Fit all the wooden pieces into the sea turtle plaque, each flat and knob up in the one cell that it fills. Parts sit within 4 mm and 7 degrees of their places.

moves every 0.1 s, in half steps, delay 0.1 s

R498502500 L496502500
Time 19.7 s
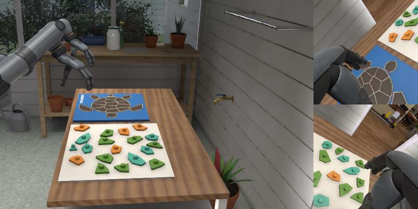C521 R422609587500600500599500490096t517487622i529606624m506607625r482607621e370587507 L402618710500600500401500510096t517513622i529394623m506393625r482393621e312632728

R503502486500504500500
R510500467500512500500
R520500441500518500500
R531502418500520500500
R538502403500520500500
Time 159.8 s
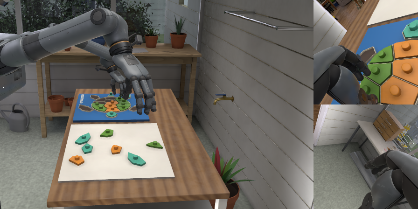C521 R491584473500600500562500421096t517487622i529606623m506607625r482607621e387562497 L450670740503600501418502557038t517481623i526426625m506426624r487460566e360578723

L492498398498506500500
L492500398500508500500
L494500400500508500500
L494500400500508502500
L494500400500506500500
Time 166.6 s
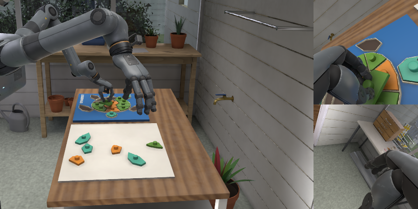C521 R491584473500600500562500421096t517487622i529606623m506607625r482607621e387562497 L435671720502600502411502455012t516468623i525439624m506440624r486457557e353555717

L456502573502464500500
L456504571502466498500
L460512561502472500500
L467520546500480500500
L476528530500488500500
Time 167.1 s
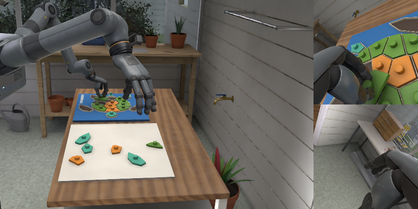C521 R491584473500600500562500421096t517487622i529606623m506607625r482607621e387562497 L424672739502600503430503428012t516468623i525439624m506440624r486457557e352553716

L485530517
L490520507
hold
hold
hold
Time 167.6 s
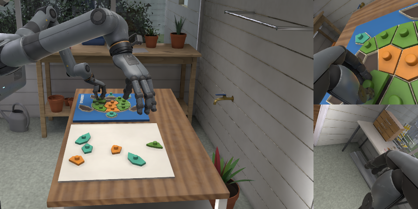C521 R491584473500600500562500421096t517487622i529606623m506607625r482607621e387562497 L422677743501600503433503426012t516468623i525439624m506440624r486457557e352557718

Lt503488497m500504499
hold
L496504500
L498508498
L496510498
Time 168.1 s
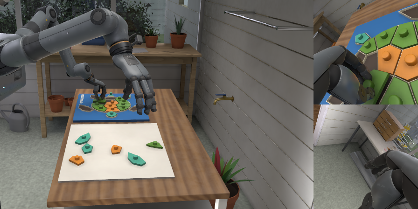C521 R491584473500600500562500421096t517487622i529606623m506607625r482607621e387562497 L422678743501600503433503426012t517468623i525438624m506440624r486457557e352558718

L496512500
L496512500
L494510500
L494510498t502485495i499508498m500504498
Lt502483495i499509498m500505498
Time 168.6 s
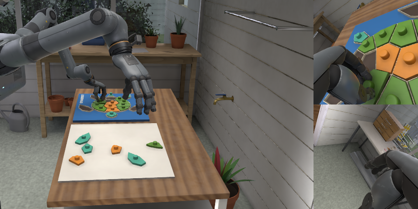C521 R490584473500600500562500421096t517487622i529606623m506607625r482607621e387562497 L422679743502600503433504426012t517468623i525439624m506440624r486457557e352559719

Lt503482493i499509497m500506497
Lt503482494
hold
L494502500
L494494500
L496488500
L496484500t502488496i499507498m500504498
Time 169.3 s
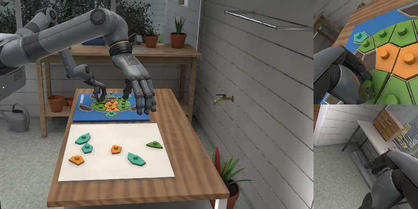C521 R491584473500600500562500421096t517487622i529606623m506607625r482607621e387563497 L422679743502600503433503426011t517467623i525439624m506440624r486457557e352558718

hold
hold
Lm500504499
hold
hold
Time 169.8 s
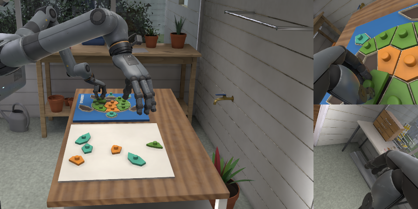C521 R491584473500600500562500421096t517487622i529606623m506607625r482607621e387562497 L422677743501600503433503426012t517467623i525438624m506440624r486457557e352557718

hold
L494498498
L492498498
hold
hold
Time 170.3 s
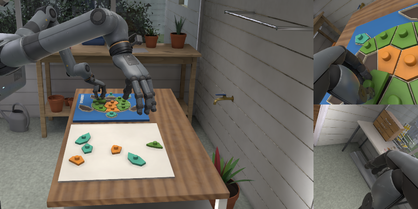C521 R491584473500600500562500421096t517487622i529606623m506607625r482607621e387562497 L422677742501600503433503426012t517467623i525438624m506440624r486457557e352556718

hold
L496504502502500506500
L496510502503502510500t501489497m500505498
L496514500
L496512500502500502500
L496510500
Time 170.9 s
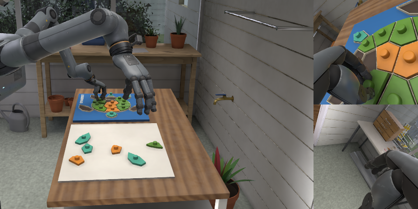C521 R491584473500600500562500421096t517487622i529606623m506607625r482607621e387562497 L422679743497600504432501427012t517468623i525438624m506440624r486457557e352558719

L494510500
hold
Lt501487496
Lt501488496m500504498
Lt502486496i499508498m500505498
Lt501489497i500506498m500504498
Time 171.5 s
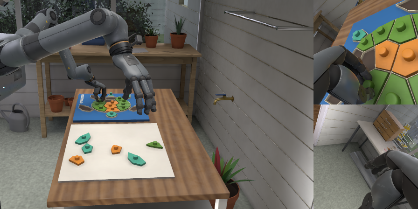C521 R491584473500600500562500421096t517487622i529606623m506607625r482607621e387562497 L422680743496600505432501426015t516469623i525438624m506438624r486457557e352560719

Lt500496499i500502499m500501499
L496502500t500501500i500499500m500499500
Lt500501500i500499500m500499500
Lt500502500i500498500m500498500
Lt500502500i500497500m500498500
L494498500t500506500i501493500m500493500r500501501
L494486500t500512500i501487500m500489500r500501505
L498472498i501490500r500502506
L503464488500502500500t501505500i500496500r500502506
L510462475500504500500r500501505
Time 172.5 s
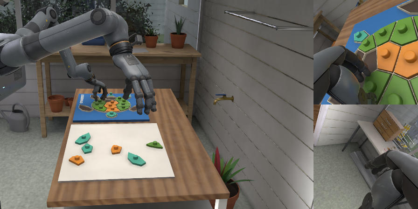C521 R491584473500600500562500421096t517487622i529606623m506607625r482607621e387562497 L422676742496600504432501426038t516481623i526425624m506427624r487459562e353555717

L519466459500506500500
L528474442500508500500r500500502
L535486426500508498500
L537496416498506498500
L535498412498506500500
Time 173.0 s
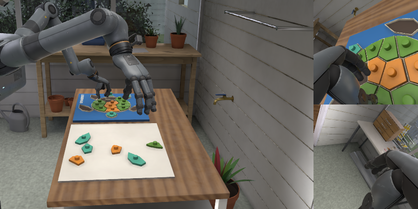C521 R491584473500600500562500421096t517487622i529606623m506607625r482607621e387562497 L431670727497600504428501431038t517481623i526426624m506426624r487460566e354555717

L532498408500508500500
L526498406500508498500
L522498404500508498500
L518498405500508498500
L514498403500506498500
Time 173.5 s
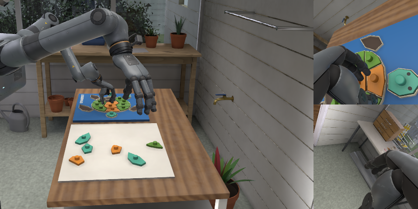C521 R491584473500600500562500421096t517487622i529606623m506607625r482607621e387562497 L440670701497600504423500436038t517481623i526426624m506426624r487460566e353575724

L508498401498506498500
L504498402498508498500
L498498402500508498500
L492500402500506498500e545590475
L486500403498506500500
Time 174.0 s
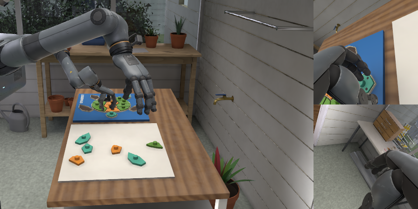C521 R491584473500600500562500421096t517487622i529606623m506607625r482607621e387562497 L442670674499600503419501441038t517481623i526426624m506426624r487460566e360601722

L482500403498508500500
L476500403500508498500
L470500406500506498500
L464500408498506500500e545558451
L460504410498508500500e543550449
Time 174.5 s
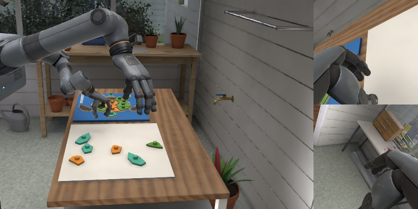C521 R491584473500600500562500421096t517487622i529606623m506607625r482607621e387562497 L436670648499600503416501446038t517481623i526426624m506426624r487460566e371619712

L455518413498508500500
L451534415498506500500
L451536427498506500500
L456532441
L467526458500502500500
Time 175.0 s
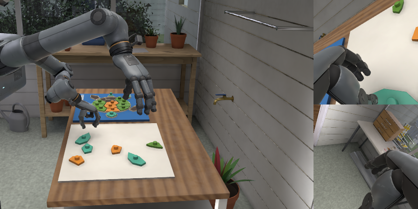C521 R491584473500600500562500421096t517487622i529606623m506607625r482607621e387562497 L425676625500600502413501451038t517481623i526426624m506426624r487460566e376633698

L476522473500502500500
L487514487e507504490
Le508496498
hold
hold
